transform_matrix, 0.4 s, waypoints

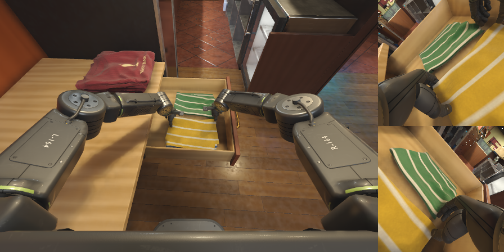R 644 -134 684, -16 -3 -99, 99 4 -16, 26, tips 12 20 105, 18 58 106, 3 58 105, -11 59 102, -23 60 92. L 609 85 683, -24 3 -97, -96 14 24, 32, tips 12 -17 105, 18 -62 105, 3 -62 105, -11 -62 102, -23 -64 92. Base. Head 0 54. Camera 128 0 1330, 58 0 -82, 0 -100 0
right matrix: -0.042 0.986 -0.163 0.644 0.999 0.037 -0.033 -0.134 -0.026 -0.164 -0.986 0.684; gripper: 0.026; thumb: 0.012 0.020 0.105; index: 0.018 0.058 0.106; middle: 0.003 0.058 0.105; ring: -0.011 0.059 0.102; little: -0.023 0.060 0.092
left matrix: -0.146 -0.961 -0.236 0.609 -0.989 0.144 0.029 0.085 0.006 0.238 -0.971 0.683; gripper: 0.032; thumb: 0.012 -0.017 0.105; index: 0.018 -0.062 0.105; middle: 0.003 -0.062 0.105; ring: -0.011 -0.062 0.102; little: -0.023 -0.064 0.092
base: 0.000 0.000 0.000
head: -0.001 0.950

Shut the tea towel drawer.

right matrix: -0.042 0.987 -0.155 0.645 0.999 0.039 -0.024 -0.133 -0.018 -0.156 -0.988 0.717; gripper: 0.030; thumb: 0.012 0.018 0.105; index: 0.018 0.061 0.106; middle: 0.003 0.061 0.105; ring: -0.011 0.062 0.102; little: -0.023 0.063 0.092
left matrix: -0.146 -0.961 -0.236 0.608 -0.989 0.144 0.029 0.085 0.006 0.237 -0.971 0.716; gripper: 0.036; thumb: 0.012 -0.015 0.105; index: 0.018 -0.064 0.105; middle: 0.003 -0.064 0.105; ring: -0.011 -0.064 0.102; little: -0.023 -0.066 0.092
head: -0.002 0.949
